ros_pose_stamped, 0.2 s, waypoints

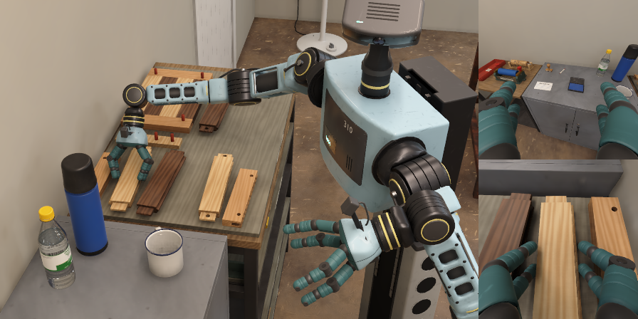R 541 -422 43, 29 57 -77, 89 -46 0, 55, tips 19 -36 131, 19 35 131, -19 37 131, -19 -37 131. L 386 373 407, 90 -24 -38, -27 -96 -4, 112, tips 19 66 131, 19 -66 131, -19 -66 131, -19 66 131. Base. Camera 738 1094 1222, -26 -75 -60, -94 33 -1
right_pose: {position: {x: 0.5409, y: -0.4217, z: 0.0427}, orientation: {x: -0.803, y: -0.489, z: -0.292, w: 0.178}}
right_gripper: {position: 0.0555}
right_thumb: {thumb_x: 0.0186, thumb_y: -0.0365, thumb_z: 0.1310}
right_index: {index_x: 0.0186, index_y: 0.0352, index_z: 0.1311}
right_middle: {middle_x: -0.0186, middle_y: 0.0372, middle_z: 0.1312}
right_ring: {ring_x: -0.0186, ring_y: -0.0369, ring_z: 0.1311}
left_pose: {position: {x: 0.3864, y: 0.3733, z: 0.4073}, orientation: {x: 0.820, y: -0.123, z: 0.555, w: 0.061}}
left_gripper: {position: 0.1117}
left_thumb: {thumb_x: 0.0186, thumb_y: 0.0661, thumb_z: 0.1310}
left_index: {index_x: 0.0186, index_y: -0.0661, index_z: 0.1310}
left_middle: {middle_x: -0.0186, middle_y: -0.0661, middle_z: 0.1310}
left_ring: {ring_x: -0.0186, ring_y: 0.0662, ring_z: 0.1310}
base: {forward: 0.0000, left: 0.0000, turn_left: 0.000}

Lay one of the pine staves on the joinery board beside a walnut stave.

right_pose: {position: {x: 0.5408, y: -0.4219, z: 0.0428}, orientation: {x: -0.803, y: -0.489, z: -0.292, w: 0.178}}
right_gripper: {position: 0.0214}
right_thumb: {thumb_x: 0.0186, thumb_y: -0.0172, thumb_z: 0.1265}
right_index: {index_x: 0.0186, index_y: 0.0075, index_z: 0.1236}
right_middle: {middle_x: -0.0186, middle_y: 0.0087, middle_z: 0.1237}
right_ring: {ring_x: -0.0186, ring_y: -0.0077, ring_z: 0.1236}
left_pose: {position: {x: 0.3863, y: 0.3733, z: 0.4073}, orientation: {x: 0.820, y: -0.123, z: 0.555, w: 0.061}}
